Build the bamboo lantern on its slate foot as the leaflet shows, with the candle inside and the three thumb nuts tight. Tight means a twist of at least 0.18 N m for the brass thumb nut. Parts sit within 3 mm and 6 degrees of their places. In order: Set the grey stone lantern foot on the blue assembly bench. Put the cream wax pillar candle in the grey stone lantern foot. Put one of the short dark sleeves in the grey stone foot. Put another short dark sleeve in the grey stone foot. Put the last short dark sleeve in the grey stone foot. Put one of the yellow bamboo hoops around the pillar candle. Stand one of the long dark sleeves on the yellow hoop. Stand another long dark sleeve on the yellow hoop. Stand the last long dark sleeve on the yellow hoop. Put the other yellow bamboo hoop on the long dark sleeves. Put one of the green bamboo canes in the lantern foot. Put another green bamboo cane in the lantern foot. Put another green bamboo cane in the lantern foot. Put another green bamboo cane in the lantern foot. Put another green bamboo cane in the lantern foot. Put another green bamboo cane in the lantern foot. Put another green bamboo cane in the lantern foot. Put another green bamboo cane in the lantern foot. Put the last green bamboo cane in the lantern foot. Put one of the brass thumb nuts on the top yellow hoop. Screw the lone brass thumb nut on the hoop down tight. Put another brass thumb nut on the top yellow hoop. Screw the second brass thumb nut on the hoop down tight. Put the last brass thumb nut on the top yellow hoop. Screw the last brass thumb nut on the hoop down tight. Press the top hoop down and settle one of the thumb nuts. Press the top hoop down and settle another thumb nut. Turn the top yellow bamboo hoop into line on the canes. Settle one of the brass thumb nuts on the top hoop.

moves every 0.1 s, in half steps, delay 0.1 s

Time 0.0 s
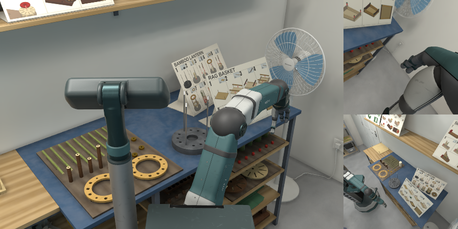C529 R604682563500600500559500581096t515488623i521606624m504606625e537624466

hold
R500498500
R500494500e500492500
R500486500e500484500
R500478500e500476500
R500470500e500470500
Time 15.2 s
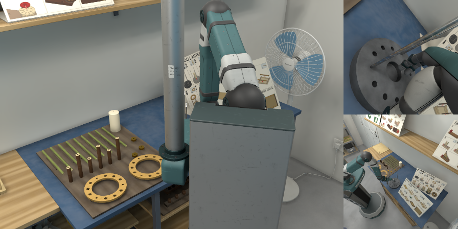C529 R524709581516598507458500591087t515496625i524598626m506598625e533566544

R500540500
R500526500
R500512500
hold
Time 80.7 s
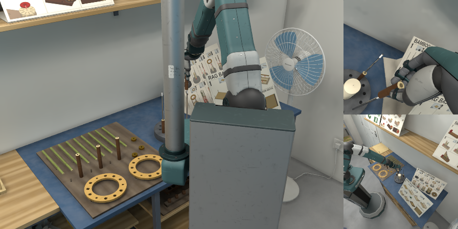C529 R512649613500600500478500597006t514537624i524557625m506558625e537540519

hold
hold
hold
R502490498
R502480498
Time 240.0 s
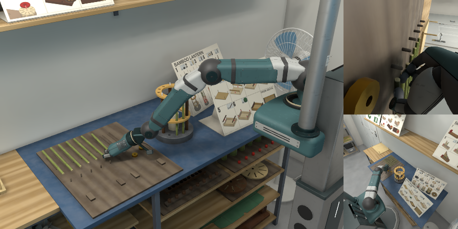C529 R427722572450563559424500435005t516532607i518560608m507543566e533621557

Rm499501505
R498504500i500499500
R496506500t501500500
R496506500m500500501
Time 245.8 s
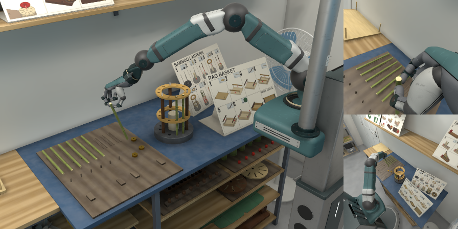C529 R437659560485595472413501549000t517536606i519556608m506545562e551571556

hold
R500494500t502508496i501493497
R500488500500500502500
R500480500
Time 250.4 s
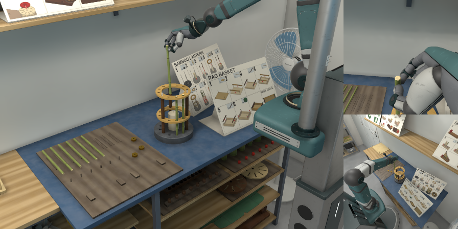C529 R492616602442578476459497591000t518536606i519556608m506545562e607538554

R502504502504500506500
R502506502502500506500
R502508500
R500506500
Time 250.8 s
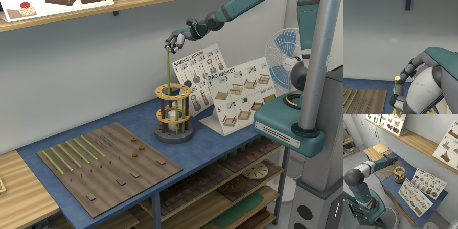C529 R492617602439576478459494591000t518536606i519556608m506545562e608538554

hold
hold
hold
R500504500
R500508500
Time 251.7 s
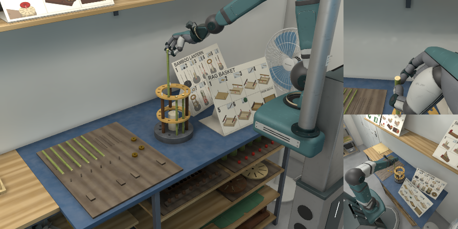C529 R492620602439576478459494591000t518536606i519556608m506545562e606539555

R500508500
R500508500
hold
hold
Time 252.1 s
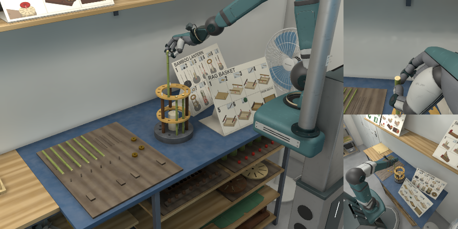C529 R492622602439576477459494591000t518536606i519556608m506545562e605539556

hold
R500502500
R500504500i501492495
R500506500
R502506502
hold
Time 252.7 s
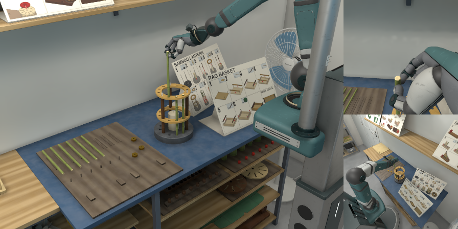C529 R492623602439576477459494591000t518536606i519556608m506545562e605539556

R500502500
hold
hold
R500504500
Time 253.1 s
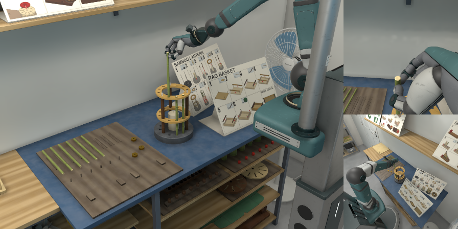C529 R492623602438576478459494591000t518536606i519556608m506545562e604539556

R500510500
R500520502
R500526502
R502534500
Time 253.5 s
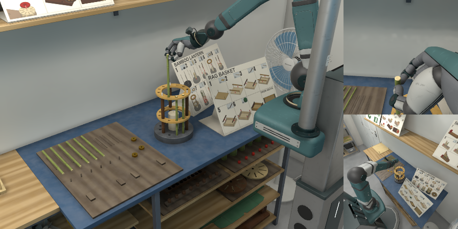C529 R492626602439576478459494591000t518536606i519556608m506545562e603539557

R502542500
R500546500
R500548502
R502546502
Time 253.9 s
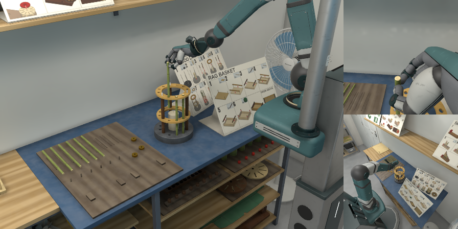C529 R492635602439576478459494591000t518536606i519556608m506545562e598541559

R502542502500502502500
R500532500
R500526500
R500518500
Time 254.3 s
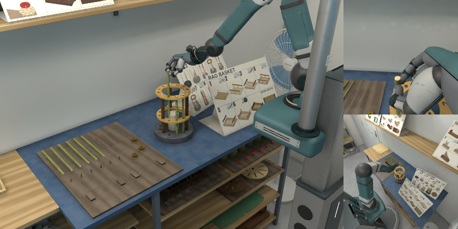C529 R492643602438575478459493591000t518536606i519556608m506545562e592543562

R502510500
R500504500
R500502500
hold
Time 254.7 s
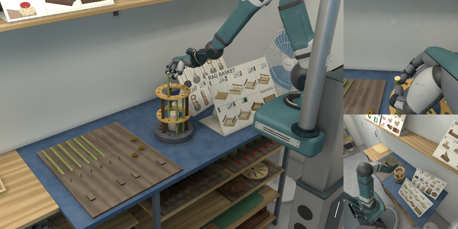C529 R492645602438575478459493591000t518536606i519556608m506545562e590544563

hold
R502502500
R500506500
R500510500500500498500
R500512500
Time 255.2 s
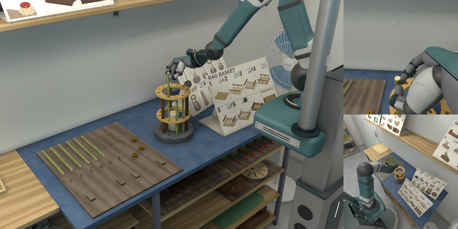C529 R492646602438575478459493591000t518536606i519556608m506545562e590544563

R500510500
R500510500
R500512500
R502512500t500508496
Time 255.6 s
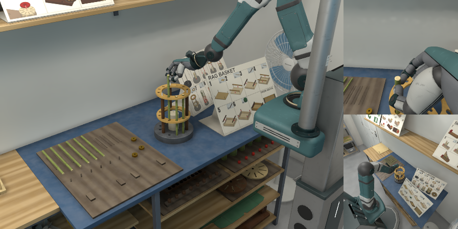C529 R492649602438575478459494591000t518536606i519556608m506545562e588545564

R502510500
R500510500
R500512500
R500512500
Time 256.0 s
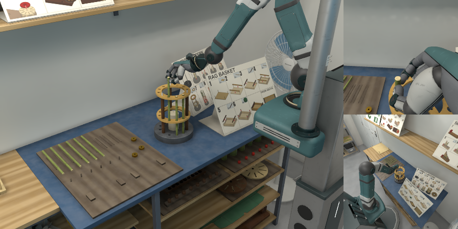C529 R492651602438575478459494591000t518536606i519556608m506545562e587545565

R500510500
R500510500
R500510502
R500512502
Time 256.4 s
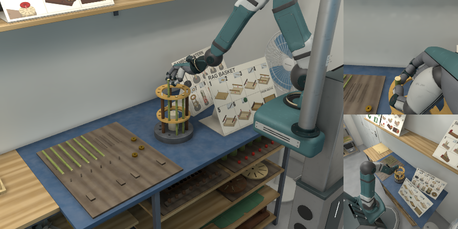C529 R492654602438575477459494591000t518536606i519556608m506545562e585546566

R500510500
R500510500
R500512500
R500512500
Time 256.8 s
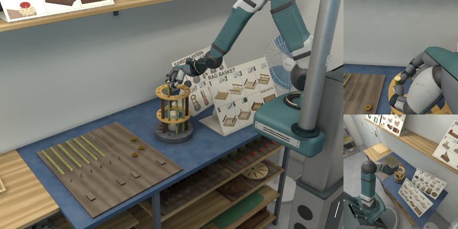C529 R492656602438575478459494591000t518536606i519556608m506545562e583547567

R500510500
R502510500
R502512500
R500512502
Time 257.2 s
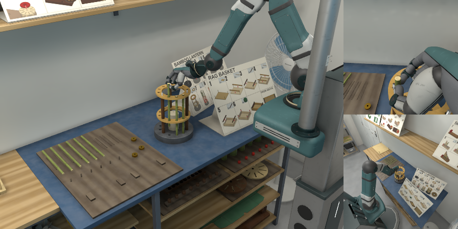C529 R492658602438575478459494591000t518536606i519556608m506545562e581548568

R500510502
R500510500
R500510500
R500512500
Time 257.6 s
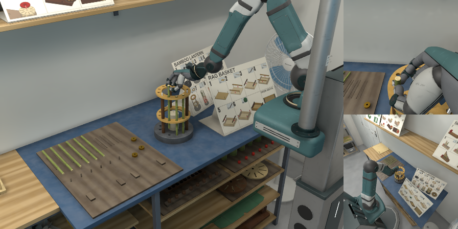C529 R492661602438575478459494591000t518536606i519556608m506545562e579549568

R500512500
R500510500
R500510500
R502512500
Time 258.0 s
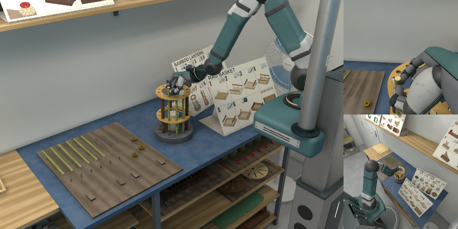C529 R492663602438575477459494591000t518536606i519556608m506545562e578551569

R500512500
R500510500
R500510500
R502512500
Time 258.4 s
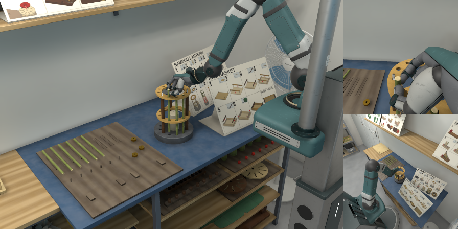C529 R492665602438575477459494591000t518536606i519556608m506545562e576552570

R500510502
R500510502
R500506500
hold
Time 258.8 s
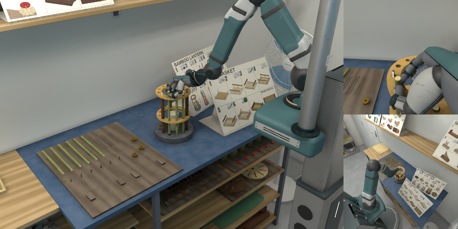C529 R492668602438575478459494591000t518536606i519556608m506545562e574553571

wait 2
Rt500504499i500496498
Rt501500500i500499500
Rt500498500i500502500
Rt500495501i500505500
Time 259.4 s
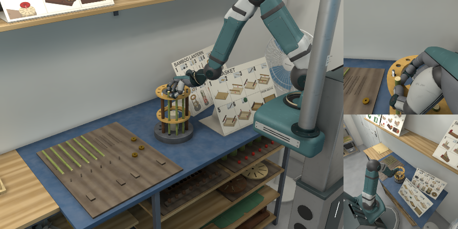C529 R492668602438575477459494591000t518536606i519556608m506545562e574553571

Rt499492501i499510499m500499503
Rt500496500i499507499m500499506
Ri499504500
Rm500500506
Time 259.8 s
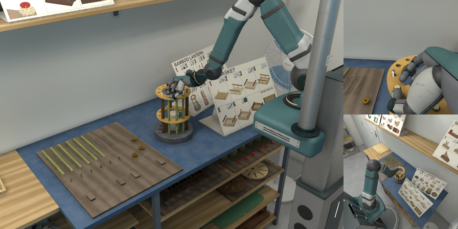C529 R492668602438575478459494591009t518529607i518564608m506544565e574553571

Rm500500506
hold
Rm500499503
Rm500500502
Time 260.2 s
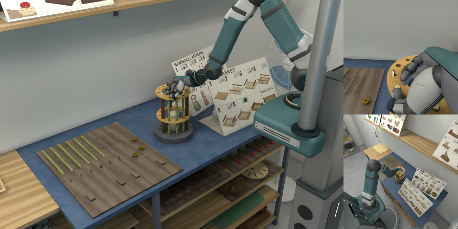C529 R492668602438575478459494591009t518530606i517565608m506544573e574553571

hold
R500490500
R500472500502498498500
R500462498506494492500
R500464498511486485500
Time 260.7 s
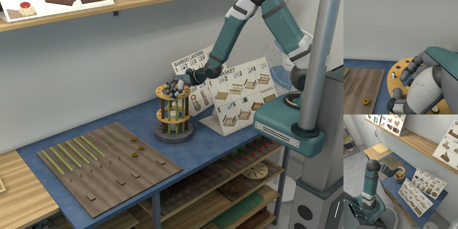C529 R492665602439576478459494591009t518530606i517565608m506544574e576552570

R498472500517482479500
R494480500519478477500
R494482498519476477500
R496484498519476477500
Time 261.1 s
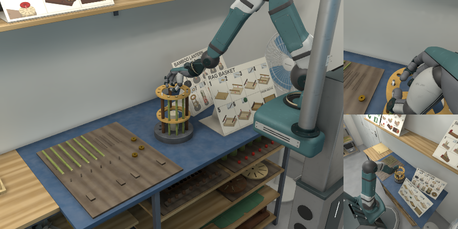C529 R492660602452586480447490584009t518530606i517565608m506544574e582548567

R496484498517476477500
R496484500517476477500
R496486498517474477500
R496486498517474479500
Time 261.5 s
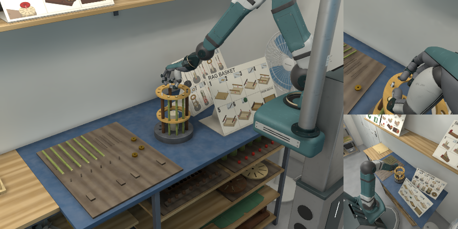C529 R492657602471594485431490572009t518530606i517565608m506544574e584547566

R496484498517474479500
R496484498515472479500
R496486498513474479500
R498488498511476483500
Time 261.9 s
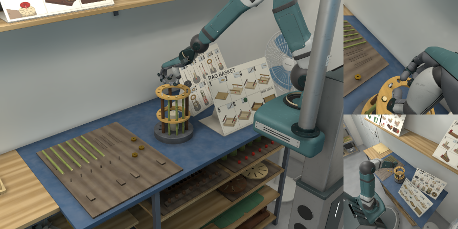C529 R492654602488599493417494555009t518530606i517565608m506544574e584546565

R498492498509480488500
R498494498508486492500
R498496498504492494500
hold
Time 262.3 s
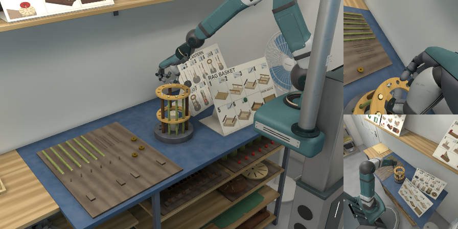C529 R492652602499600500409499542009t518530606i517565608m506544574e584546564

hold
hold
B496500500
B487500500
